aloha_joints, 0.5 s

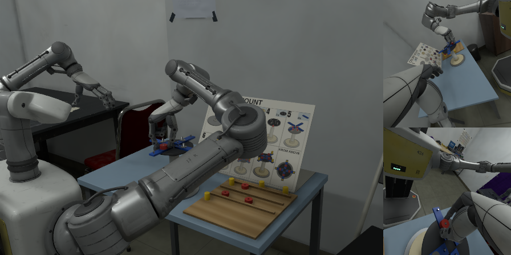R joints 103 42 -61 93 140 -83 -52, 509 35 183, 0 0 -100, -67 74 0, 11, tips 15 31 135, 17 70 136, 7 47 80, -11 44 71. L joints 81 99 -47 95 136 -91 -39, 509 448 235, 0 0 -100, -36 93 0, 104, tips 6 35 118, 25 -136 118, 7 -137 118, -12 -138 114. Torso joints 474. Base. Camera -252 -830 611, 68 66 -31, 68 -73 -5
[1.411, 1.725, -0.822, 1.655, 2.381, -1.580, -0.683, 1.00, 0.006, 0.035, 0.118, 0.025, -0.136, 0.118, 0.007, -0.137, 0.118, -0.012, -0.138, 0.114, 1.799, 0.739, -1.072, 1.631, 2.443, -1.449, -0.909, 0.10, 0.015, 0.031, 0.135, 0.017, 0.070, 0.136, 0.007, 0.047, 0.080, -0.011, 0.044, 0.071, 0.474, 0.000, 0.000, 0.000]

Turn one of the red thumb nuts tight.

[1.412, 1.726, -0.821, 1.657, 2.382, -1.580, -0.682, 1.00, 0.006, 0.035, 0.117, 0.024, -0.136, 0.118, 0.007, -0.137, 0.118, -0.012, -0.138, 0.114, 1.799, 0.740, -1.072, 1.633, 2.443, -1.447, -0.909, 0.00, 0.021, 0.076, 0.113, 0.025, 0.030, 0.114, 0.007, 0.047, 0.075, -0.011, 0.044, 0.066, 0.474, 0.000, 0.000, 0.000]
